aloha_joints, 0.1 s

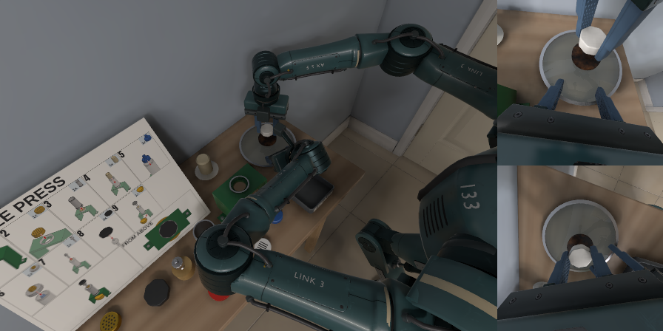R joints 101 -1 -107 49 -71 84 -71, 570 6 852, 0 0 -100, -88 -48 0, 38. L joints 91 29 -105 114 40 -65 84, 505 27 807, 65 -21 -73, -30 -95 1, 60. Torso joints 256. Base. Camera 200 394 1446, 44 -36 -82, -71 -70 -8
[1.582, 0.499, -1.830, 1.992, 0.702, -1.139, 1.467, 0.55, 1.757, -0.024, -1.869, 0.854, -1.234, 1.470, -1.240, 0.34, 0.256, 0.000, 0.000, 0.000]

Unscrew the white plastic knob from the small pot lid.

[1.575, 0.492, -1.838, 1.980, 0.709, -1.135, 1.460, 0.55, 1.735, -0.032, -1.829, 0.826, -1.269, 1.497, -1.746, 0.00, 0.256, 0.000, 0.000, 0.000]
